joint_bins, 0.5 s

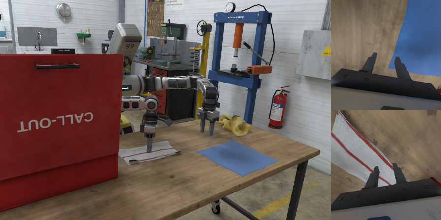R joints 90 16 -86 72 -92 94 1, 519 -60 59, 1 -2 -100, 83 -56 2, 38. L joints 101 45 -100 78 98 -89 -57, 525 280 79, 1 0 -100, 100 1 1, 51. Torso joints 293. Base. Camera 1470 -650 573, -78 55 -28, 56 83 5

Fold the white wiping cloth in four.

128 107 128 122 127 129 209 97 128 137 129 129 127 126 120 117 128 128 128 128
